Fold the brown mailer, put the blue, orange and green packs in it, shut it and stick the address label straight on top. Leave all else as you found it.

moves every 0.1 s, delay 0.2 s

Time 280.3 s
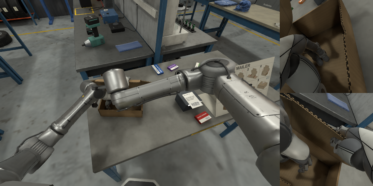C550 R475629356501600501502499600037t530605601i529650610m504665610r482653610e563574330 L460673365501600501406501465073t511494634i525405635m507405635r489457571e399630280 E503549

R501512521i500504496r500501498e500500500
R501513514t500501499i500499500e500501500
Ri500501498r500500499
Ri500502498r501496504
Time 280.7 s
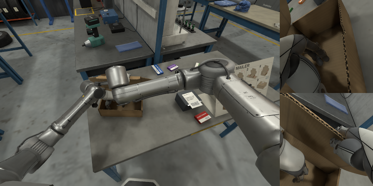C549 R474630365501600504501496600040t530604602i529654606m504665610r481657606e563574331 L459673366500600501406501465073t511494634i525405635m506405635r489457571e398630282 E503549

R501512501494500501500i500502497r500498500
Rt501502497i500500499r501495503
Rt501503497i500499501r501496502
Rr500500499
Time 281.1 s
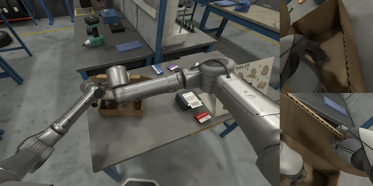C549 R475631366501600506501494600041t530603603i529656603m504665610r481658604e563573331 L459673366500600501406501465073t511494634i525405635m506405635r489457571e399630282 E503549

Rr500503496
Rt501504495m501499502r500502498
R501509501i501496505m501499502r500501500
R501507501t502506493m501498502
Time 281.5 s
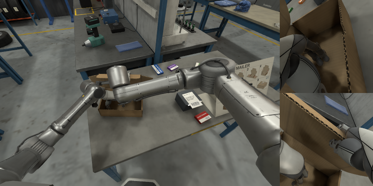C549 R474631366500600505501495600045t530601605i529658601m504667609r481655605e563574331 L459673366500600501406501465073t511494634i525405635m506405635r489457571e399630282 E503549

R501499499i501495506
R501490496m500497503r500500501
R500483495t501505494i500496504
R500477494i499500500m500501500
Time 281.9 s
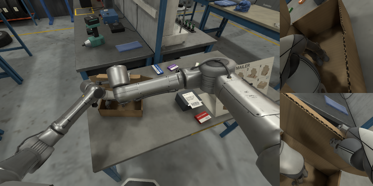C550 R475630366500600504501496600041t530603603i529656604m505665610r481656605e563573331 L460673366500600501406501465073t511494634i525405635m506405635r489457571e399630281 E503549

R500471492t501504495i499502498m500501499
R500466490501500500500i500503497e502481503
R500469492505500500500t501504496m500501498e500481503
R500474496509500499500m500503497e500486502
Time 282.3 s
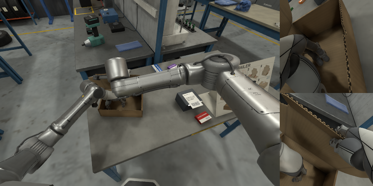C550 R475622362500600500501500600039t530605601i529653606m505666610r481656605e564569330 L460672365501600500406501465073t511495634i526405635m507405634r489457571e398630280 E503549

R499478500514500499500m500502496e497488502
R500480502517501499500t500498502m500500499
R500482504519500500500m500500499
R500485504517500500500t500501499
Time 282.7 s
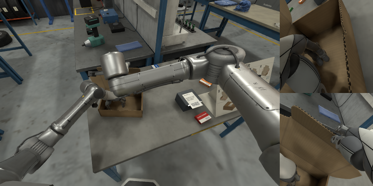C550 R475611361500599512501488599037t531607598i529655605m505666611r481656605e564563332 L460673365501600501406501465073t511494634i525405635m507405635r489457571e399630280 E503549

R500491503511500499500t500498502
hold
hold
hold
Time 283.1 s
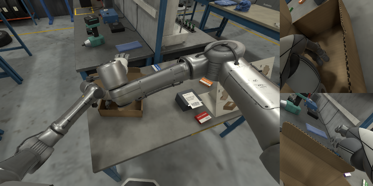C550 R475604363500594534501466594037t531607598i529655605m505665610r481656605e562560332 L460673365501600501406501465073t511494634i525405635m507405635r489457571e398630280 E503549

R500512495508500500500
R500523489515500500500e490517498
R500529486517500500500e487521497
R499527489515500500500e488519497
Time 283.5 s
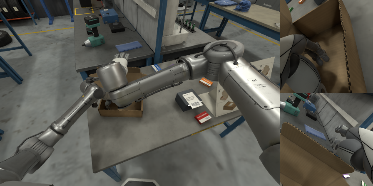C550 R475605363501593538501462593040t530604601i529655605m505666610r481656605e562561332 L460673365501600501406501465073t511494634i525405635m507405635r489457571e399630280 E503549

R500524494509500499500
R500521498
R501520500500500500500
R500520500
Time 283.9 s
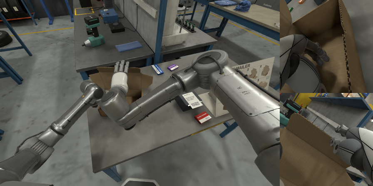C550 R475615359501583556501444583040t530604601i529655605m505666610r481656605e557569331 L460673365501600501406501465073t511494634i525405635m507405635r489457571e399630280 E503549

R500519498e498509498
R500520496
R500520496i500498503m500500501
R500521497i500497503
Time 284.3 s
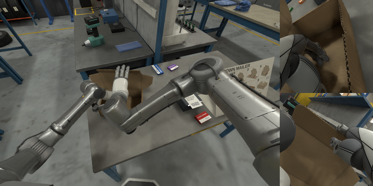C550 R474623359501582557501443582041t530604601i529657602m505666610r481658604e556574330 L460673365500600501406501465073t511494634i525405635m507405635r489457571e399630281 E503549

R500521497r499498503
R501521498i500497503m500499500r499497503e499510497
R501514500i500497504m499500500
Rm499500500r500498502
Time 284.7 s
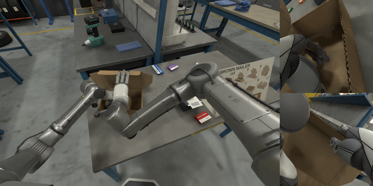C550 R474630357501582558501442582041t530604601i529656603m505667609r481658604e555579329 L460673365500600501406501465073t511494634i525405635m506405635r489457571e399630281 E503549

Rm500499501r500498503
Ri499496504r500498503
R501502501497500500500i499496504
R500502497491500500500
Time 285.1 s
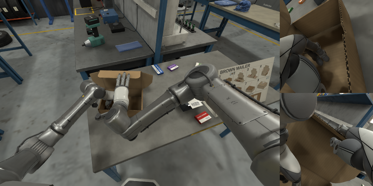C550 R474633357501582557501443582040t530604601i529656604m504666610r480657605e555580328 L460673365500600501406501465073t511494634i525405635m506405635r489457571e399630281 E503549

R500502494484500500500
R501498493479500500500i500497504r501498502e512493502
R501495495478500501500i500497504e513490503
R501492498478500501500e512489503
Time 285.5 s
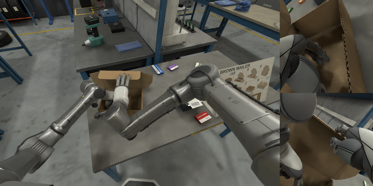C550 R474633355501587550501450587040t530604601i528655604m505666609r480657605e556580329 L460673365500600501406501465073t511494634i525405635m506405635r489457571e399630281 E503549

R500493500479500501500e511489503
R500492504479500500500i500499501e510488503
R501493508479500500500i500499501r500500499
R501498512483500501500i500501498m500496505r500501499
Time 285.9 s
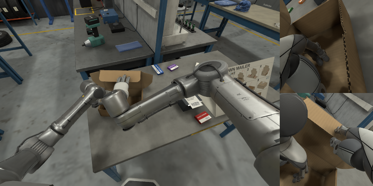C550 R474631353500597524501476597040t530604601i529653607m505669606r481655606e561575330 L460673365500600501406501465073t511494634i525405635m506405635r489457571e399630281 E503549

R501504515488500501500i500502497
R501509518m500495507r500501499
R501511521i500502498m500493509
R501511522m500492510
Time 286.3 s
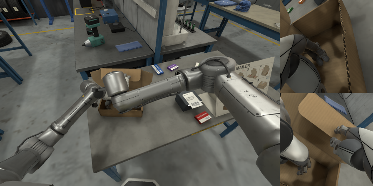C550 R474629357500600503501497600042t530604601i529654606m505671603r481656606e563573330 L460673365500600501406501465073t511494634i525405635m506405635r489457571e399630281 E503549

R501509521497500501500m500490512
R501505514m500490511
Rm500491510
R501501502
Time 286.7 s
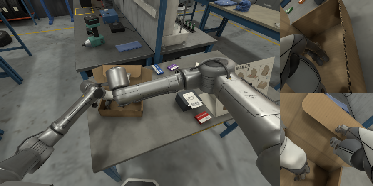C550 R475632364500600502501498600041t530604601i529655604m505667608r481656605e563574330 L460673365500600501406501465073t511494634i525405635m506405635r489457571e399630281 E503549

hold
R500501498m499497504
R500501485m499497503e500499500
R499501472e499500500
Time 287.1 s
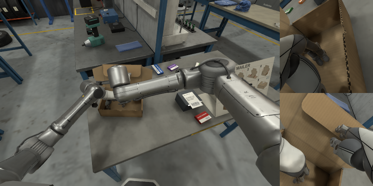C550 R475633365500600501501499600037t530604601i529655604m505661616r481656605e563574330 L460673365500600501406501465073t511494634i525405635m506405635r489457571e399630281 E503549

R499501464m499500500
R500501463m500504495
R505502467499499499500m501507492
R514503475499496499500m501506494
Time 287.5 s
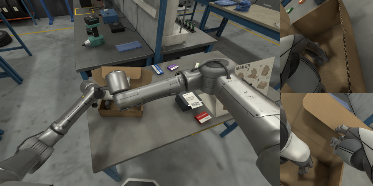C550 R475633354499600502501498600036t530604601i529655604m504657620r481657604e564575329 L460673365500600501406501465073t511494634i525405635m506405635r489457571e399630280 E503549

R531504489499492499500m501506493e536497497
R546504503498488500500m500505494e555489494
R555505511499487500500m500504495e566489488
R556506513499486500500e567487483
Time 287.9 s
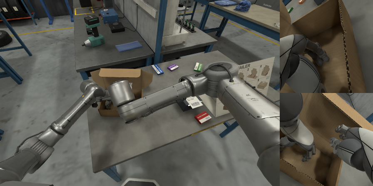C550 R481634346500600502496498600038t530604601i529655604m505661616r481656605e570576329 L460673365501600501406501465073t511494634i525405635m507405635r489457571e399630281 E503549

R556506512499486500500
R556505513499486500500
R556505513500487500500e558485471
R555505513500487500500e554482469
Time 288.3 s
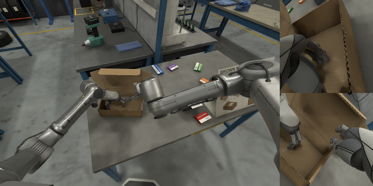C550 R502636351500600501476499597038t530604601i529655604m505662615r481656605e596571323 L459673365501600501406501465073t511495634i525405635m506405635r489457571e398630280 E503549

R555506512500487500500e548481468
R554506513499487500500e541480469
R548505517499488500500e532479474
R538504521500490501500e519483483
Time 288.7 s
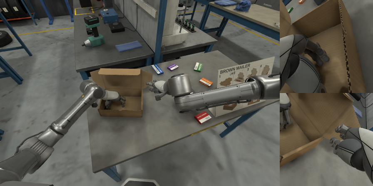C550 R525638356500600501458500591038t530604601i529655604m505662615r481656605e619564311 L459673365501600501406501465073t511495634i525405635m506405635r489457571e398630280 E503549

R523502527500493501500
R509501533500496500500
R496501538
R491499538
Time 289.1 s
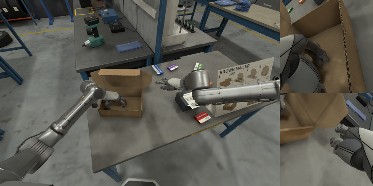C550 R541641364500600500445499583038t530604601i529655604m505662615r481656605e627558304 L459674365501600501406501465073t511495634i525406635m506405635r489457571e398630280 E503549

R492499525
hold
R499499501
hold
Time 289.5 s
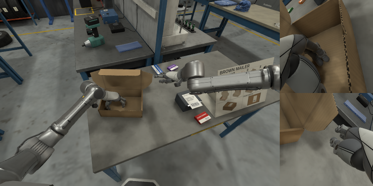C550 R539641378500600500444500583038t530604601i529655604m505662614r481656605e620556310 L459674365501600501406501465073t511495634i525406635m506405635r489457571e399630280 E503549

hold
hold
R498500500
hold
R498500500
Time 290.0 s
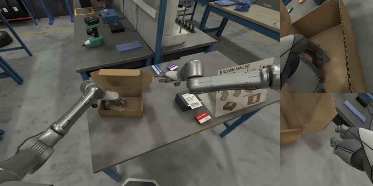C550 R539641378500600500444500583038t530604601i529655604m505662614r481656605e620556310 L459674365501600501406501465073t511495634i525406635m506405635r489457571e398630280 E503549

hold
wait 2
R491500496
R484500491
R483500485
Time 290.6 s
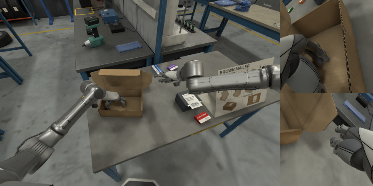C550 R538641378500600500444500583038t530604601i529655604m505662614r481656605e620557310 L459674365501600501406501465073t511495634i525406635m506405635r489457571e398630280 E503549

R488500481e500503500
R491500479500501500500
R489500480500502500500i502500500
R485500481500503500500
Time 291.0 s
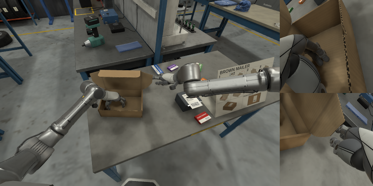C550 R533640372500600501444499583038t530604601i526655605m505662614r481656605e620558310 L459673365501600501406501465073t511495634i525406635m506405635r489457571e398630280 E503549

R482500482499503499500i505501499
R480500483499504499500
R478500485500504499500
R477500486500505499500i506501499
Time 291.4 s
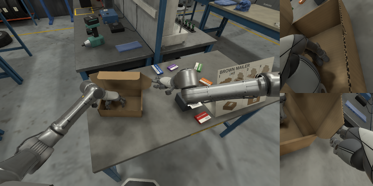C550 R529640364499600500450499586038t530604601i525654605m505662614r481656605e620561310 L459673365501600501406501465074t511496634i525406635m506405635r489457571e398630280 E503549

R478500487500506499500i505501499
R477500489500507499500
R477501490500507499500i503501499e480508513
R476501491500506499500i502500500
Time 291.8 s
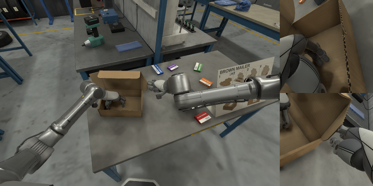C550 R520640358499600501460499591038t530604601i530656604m505662614r481656605e614568313 L459673365501600501406501465074t511495634i525406635m506405635r489457571e398630280 E503549

R475500493500505499500
R475500496499503500500i503498501
R475500499
R475500501500500499500i505499499
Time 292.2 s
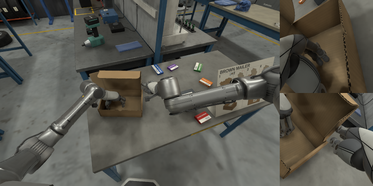C550 R512640355500600501468499595038t530604601i528656604m505662614r481656605e608570317 L459673365501600501406501465074t511495634i525406635m506405635r489457571e398630280 E503549

R474500503500501499500i505501498e475501513
R475500505500502499500i504500499
R476500506500502499500i503501499
R476499507500503500500
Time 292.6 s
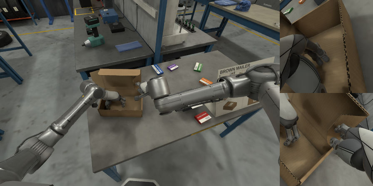C550 R503640356500600500470500595037t530604601i530653605m505663614r481656605e599572321 L459673365501600501406501465074t511495634i525406635m506405635r489457571e398630280 E503549

R477500507500505500500i501502499
R479500510500507500500i498501500m502504495
R481500513500507500500i497500500m502505494
R484500516500506500500m503505493e479499506
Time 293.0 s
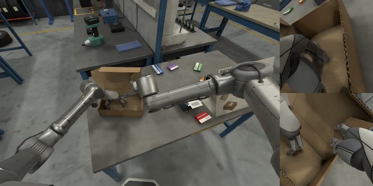C550 R494640358500600500476500597038t530604601i532655604m503662615r481656605e589574325 L459673365501600501406501465074t511495634i525406635m506405635r489457571e398630280 E503549

R488500517501504500500i498500500m503505492
R494499512m502505492
R498500505m502505491
hold
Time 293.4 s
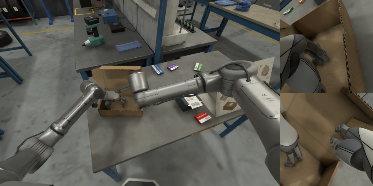C550 R488641365500600500484500599038t530604601i529655604m505662614r481656605e580574327 L460673365501600501406501465074t511495634i525405635m506404635r489457571e399630280 E503549

Rm501505491
R500500497m501502494
R499500482m500503495
R499500466
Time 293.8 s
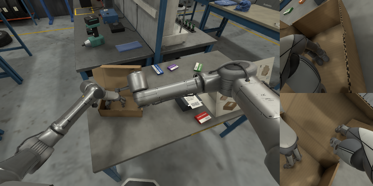C550 R488640365500600501484499599040t530604601i529655604m506666608r481656605e580575327 L459673365501600501406501465074t511495634i525405635m506404635r489457571e398630280 E503549

R499500456e502507498
R499501455m500502499e499505499
R500501460499497499500m500501500
R501500468499494499500m499499503
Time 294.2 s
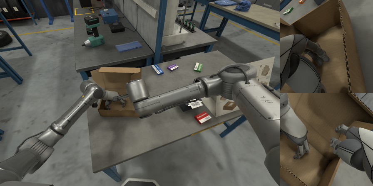C550 R488640352499600502484498599041t530604601i529655604m505668604r481656605e581577326 L459673365501600501406501465074t511495634i525405635m506404635r489457571e398630280 E503549

R505500481499490499500m499498505
R508499494499486500500m499497505 L499511497
R511498503499483500500m500497504 L499506497
R511498506499481500500m500499502 L499496496
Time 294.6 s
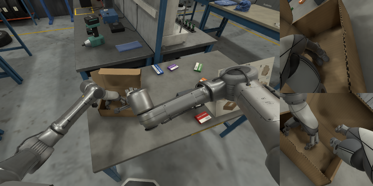C550 R489640341500600501474499597041t530604601i529655604m505668607r481656605e583578326 L460673365501600501406501465074t511495634i525405635m506404635r489457571e399630280 E503549

R511498507499481500500m500500501e526482495 L499476491499497499500
R511497506500481500500e523481495 L498455486500493500500
R512496505500482500500e522480495 L493445484500489501500i500499500r500500501
R512497505500482501500e521482494 L485447486500486501500
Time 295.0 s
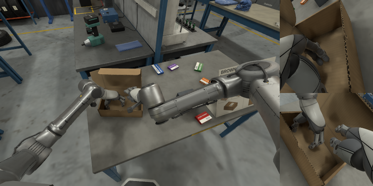C550 R494639342500600500450500587040t530604601i529655604m505666610r481656605e593572322 L459667362501600500407501462073t511494634i525405635m506404635r489457571e397630278 E503549

R512498507499481501500 L471459490499485500500
R511499507499482500500 L459471492499486500500
R507498505500489500500 L449480494499486500500e477492481
L444484494499486500500e478492478
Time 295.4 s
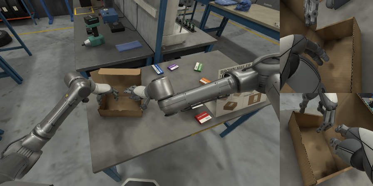C550 R498638345500600500429500570040t530604601i529655604m505666610r481656605e601564321 L451648358500600500416500445073t511494634i525404635m506404635r489457571e390628275 E503549

L443486494500486500500e478491478
L447487494500488501500e479490480
L466492496500492501500
hold
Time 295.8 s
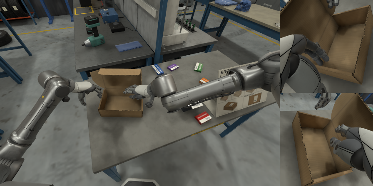C550 R499638346500600500424500565040t530604601i529655604m505666610r481656605e603561321 L429642355501600500429501430074t511494634i525404635m506404635r489457571e381625265 E503549

L500499500
hold
hold
hold
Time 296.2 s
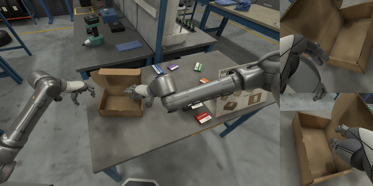C550 R499638346500600500425500566040t530604601i529655604m505666610r481656605e603561320 L423641355500600500432500427074t511494634i525404635m506404635r489457571e378623261 E503549

R501499498
R502499497 L501500498
hold
R502499498
